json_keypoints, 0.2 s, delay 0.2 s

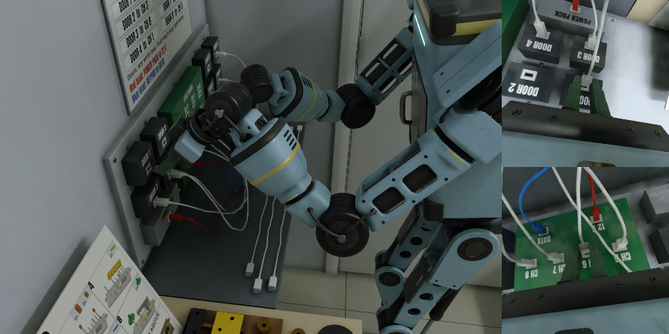R 594 -26 993, 71 -1 -71, 1 100 0, 15. L 598 243 1083, 71 0 -71, 1 100 0, 15. Base. Camera 265 961 1630, 17 -79 -59, -98 -17 -5
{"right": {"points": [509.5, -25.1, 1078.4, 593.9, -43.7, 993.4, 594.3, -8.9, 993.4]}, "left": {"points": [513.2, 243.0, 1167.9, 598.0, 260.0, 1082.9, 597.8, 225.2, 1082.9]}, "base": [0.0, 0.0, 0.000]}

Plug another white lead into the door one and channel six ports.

{"right": {"points": [526.8, -25.1, 1078.7, 611.4, -36.1, 993.8, 611.7, -16.1, 993.8]}, "left": {"points": [530.2, 242.7, 1167.3, 615.2, 252.6, 1082.5, 615.1, 232.6, 1082.4]}, "base": [-0.4, 0.0, 0.000]}
